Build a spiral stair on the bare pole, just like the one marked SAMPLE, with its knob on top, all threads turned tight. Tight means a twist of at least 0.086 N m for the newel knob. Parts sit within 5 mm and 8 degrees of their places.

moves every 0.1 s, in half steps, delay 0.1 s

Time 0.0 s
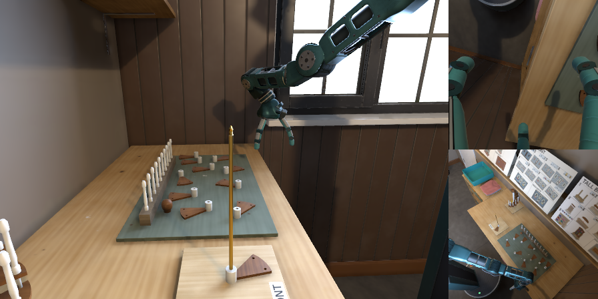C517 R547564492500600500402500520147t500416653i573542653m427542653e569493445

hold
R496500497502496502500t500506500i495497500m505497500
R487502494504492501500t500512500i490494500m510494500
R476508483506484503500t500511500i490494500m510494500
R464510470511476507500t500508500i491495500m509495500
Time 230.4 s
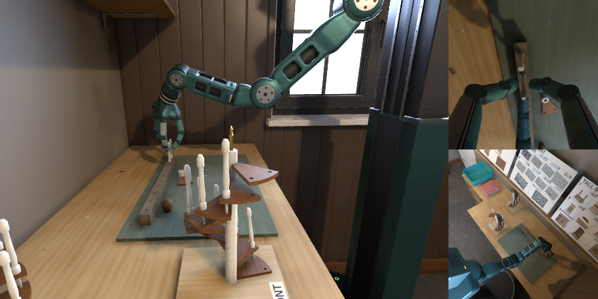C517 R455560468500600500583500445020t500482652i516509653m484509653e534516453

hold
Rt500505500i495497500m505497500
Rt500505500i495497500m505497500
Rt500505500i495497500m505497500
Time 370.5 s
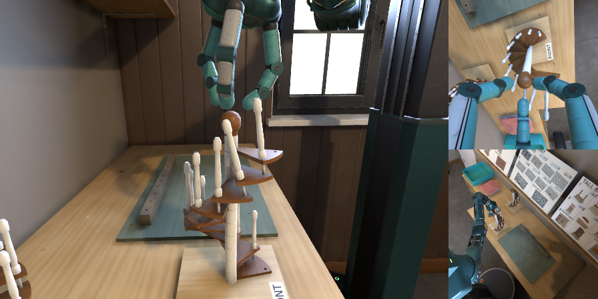C517 R505507337487599493573505432033t500475653i521512652m478513653e557470383

R506488497504460512500
R506488501504450514500
R507484505504446516500
R508480513502444518500
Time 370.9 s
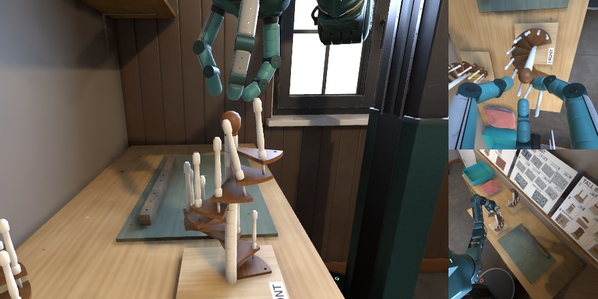C517 R505504336482598491589512455033t500475653i521512652m478513653e561477386

R508478517502442518500
R509478521502442516500
R511476521502442514500
R512474519502444516500
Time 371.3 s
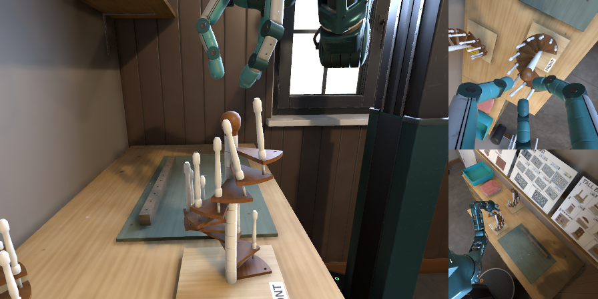C517 R507499339475595483597525496033t500475653i521512652m478513653e565488394

R514474518502446516500
R514476514502452516500
R513478510502460516500
R511482507502472512500
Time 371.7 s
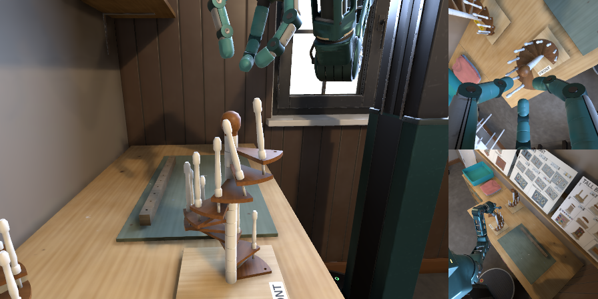C517 R510494343472593474587536534033t500475653i521512652m478513653e566494402

R509486505503484506500
R504494501502492502500
R500498500500498500500
hold
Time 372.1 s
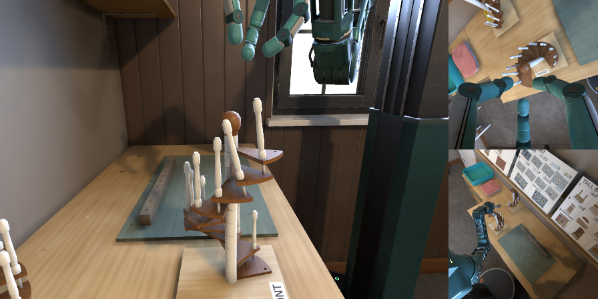C517 R512491344470591472579540547033t500475653i521512652m478513653e566496404

hold
Rt500503500i498499501m503498500
Rt500509500i494496501m508495500
Rt500512500i490494500m511494500
Rt500505500i496498499m504498499
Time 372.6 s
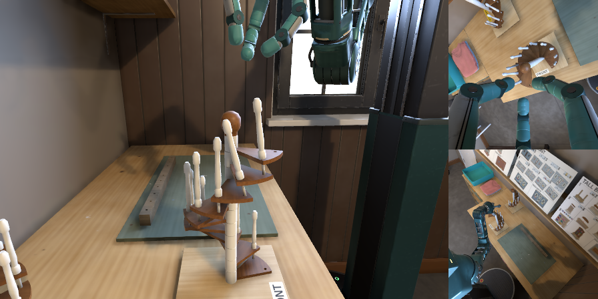C517 R512491344470591472579540546027t500478653i519511653m481511653e566496404

Rt500509496i488493494m512493494
Rt500503500i498499500m503498500
Rt500503501i498499501m502499501
Rt500501500i498499500m502499500
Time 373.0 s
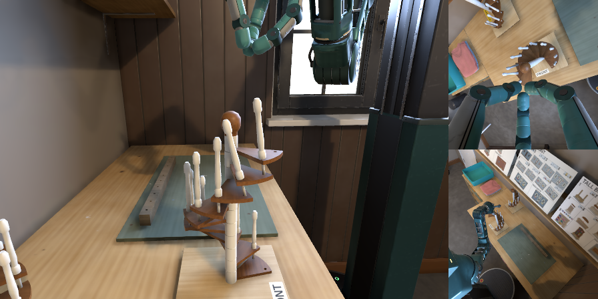C517 R512491344470591472579540546005t500488651i510506650m491505650e566496404

Rt500514492i482490488m518490488
Rt500502499i498499499m503498499
Rt500502500i497499499m503498499
Rt500500501i500500501m501500500
Rt500501500
Rt500498501i502501502m497501502
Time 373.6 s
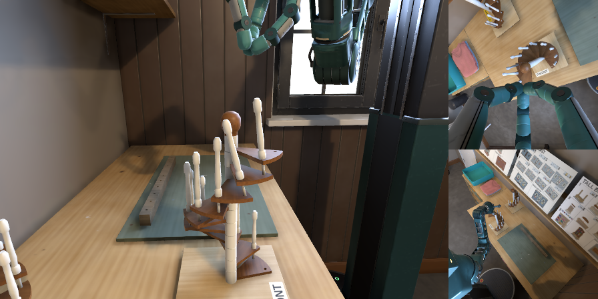C517 R512491344470591472579540546003t500490652i509505652m492505652e566496404

Rm498501501
R500500498m498501501
R497504490502500498500
R493508477505498495500
R486516457511498489500
R478524442516498484500
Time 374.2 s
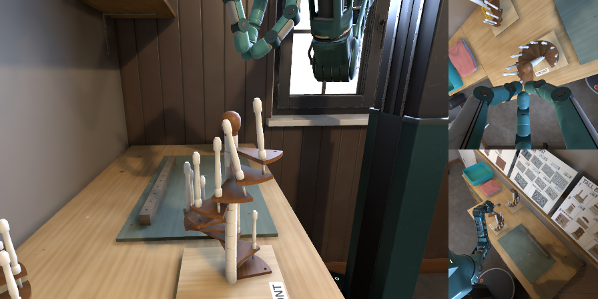C517 R511492340473593474580536548004t500489652i509505653m491505652e565494402

R473528431522498481500
R470528427523498479500
R477524432523498479500
R485518444521498479500
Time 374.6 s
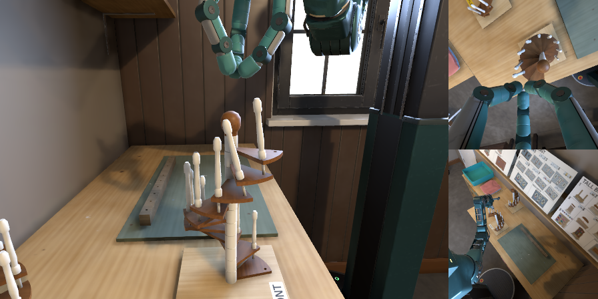C517 R505498326488599490583515553004t500489652i509505653m491505652e558481391

R497514460514498484500
R505516479507498489500
R511522494503498494500
R511524505
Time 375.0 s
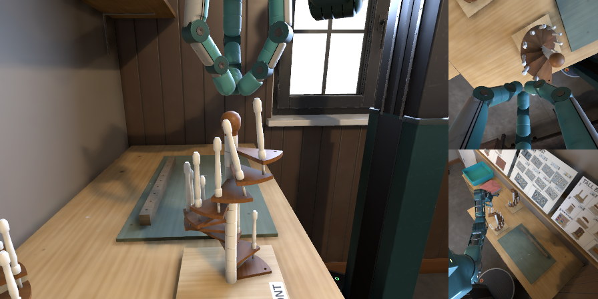C517 R505502319500600500583500555004t500489652i509505653m491505652e554465382

R511526509
R511524511
R514516512
R518506514
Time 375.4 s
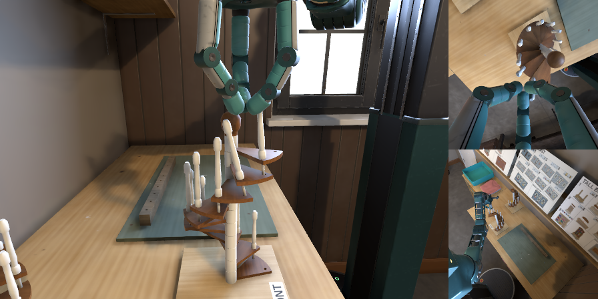C517 R508508321500600500583500556004t500489652i509505653m491505652e555469384

R520500514
R520500514
R518500512
R516502512
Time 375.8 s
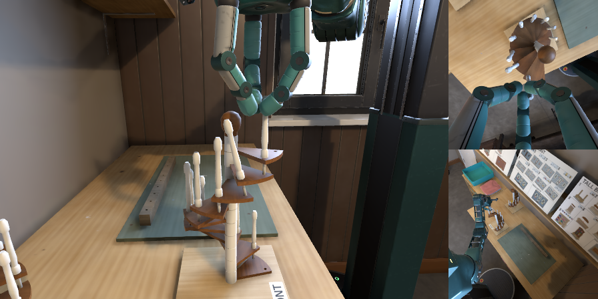C517 R512508324500600500583500556005t500489652i509505653m491505652e558475386

R511500509
R507500505
hold
hold
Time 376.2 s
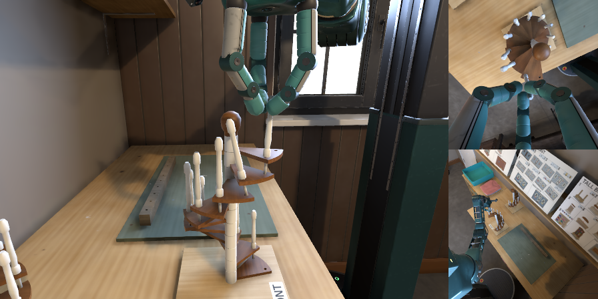C517 R513508325500600500583500556005t500489652i509505653m490506653e559477387

R496500497
R487498492i500500499
R485490490
R487482490
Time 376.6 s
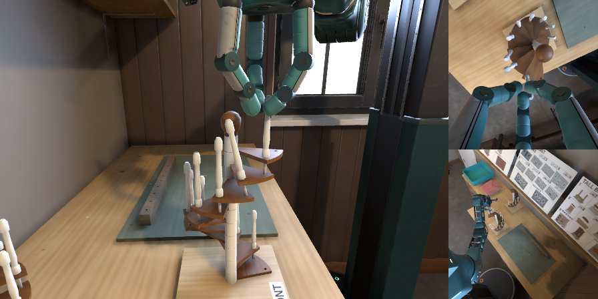C517 R512508324500600500583500556005t500489652i510506652m490506653e558475386

R489476491
R487476494498502502500i500500501
R484484498494508503500
R480496503490514501500
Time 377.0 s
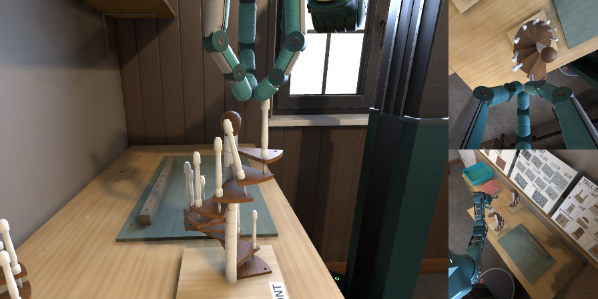C517 R509503322499600499584501555005t500489652i510506652m490506653e556471384

R472510502484524498500
R461518497481534496500
R455518494483538494500
R456514490487536494500
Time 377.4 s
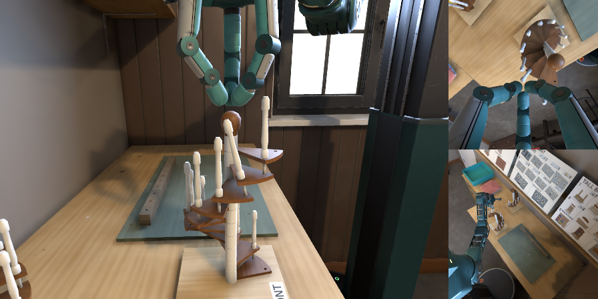C517 R502505321500599488593505536005t500489652i509505653m490506653e554472386

R465512492491526495500
R479508497496516497500
R494512501
R506518503500502500500
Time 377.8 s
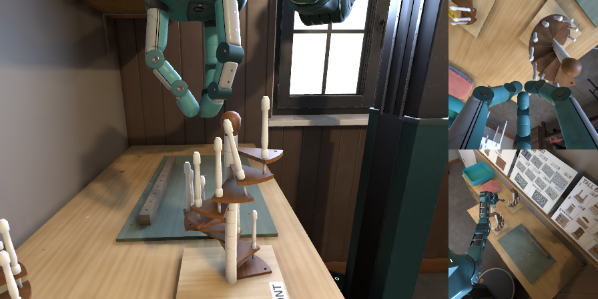C517 R496508320501598483598502520005t500489652i509505653m490506653e550467386

R515526504
R514526502
R519518504
R521508505
